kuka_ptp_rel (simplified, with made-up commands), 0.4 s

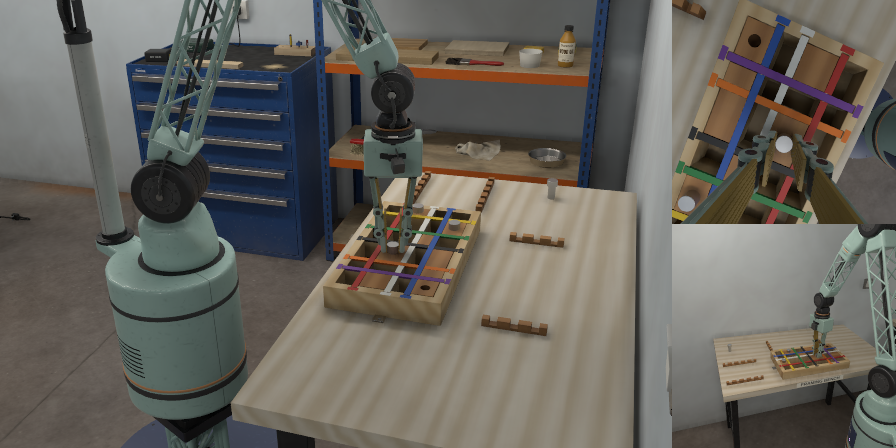R joints 52 17 136 0 28 87, 325 -383 923, -1 1 -100, -65 76 1, 25. Torso joints 21. Base. Camera -787 -1360 1682, 62 65 -44, 71 -71 -4

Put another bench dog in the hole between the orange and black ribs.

PTP_REL {A1 0.00, A2 0.31, A3 0.18, A4 0.00, A5 -0.48, A6 -0.01}
GRIP(0.0)
